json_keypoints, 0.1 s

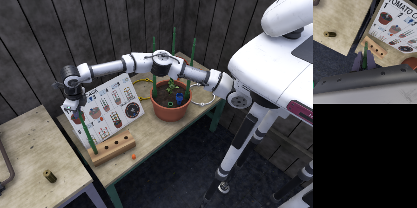R 686 558 425, 14 12 -98, 66 -75 0, 13. Base. Camera -2 678 1153, 51 -43 -74, -65 -76 0
{"arm": {"points": [670.0, 543.5, 542.7, 675.4, 570.2, 424.7, 697.2, 545.4, 424.7]}, "base": [0.0, 0.0, 0.000]}

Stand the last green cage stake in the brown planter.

{"arm": {"points": [667.7, 533.5, 584.2, 677.8, 555.5, 466.2, 691.0, 540.4, 466.2]}, "base": [0.1, -0.1, 0.000]}
